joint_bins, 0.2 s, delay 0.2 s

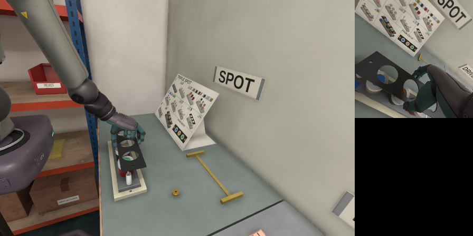R joints 9 18 23 145 37 -23 -28, 382 62 112, 0 0 -100, 100 -1 0, 70, tips 15 4 125, 24 89 126, 7 89 125, -11 42 56, -22 42 51. Torso joints 701. Base. Camera 320 -479 472, 40 81 -43, 91 -40 7

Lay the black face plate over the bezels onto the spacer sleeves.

128 129 129 129 125 126 129 146 128 128 128 128 128 128 128 128 128 128 128 128 128 128 128 128 128 128 128
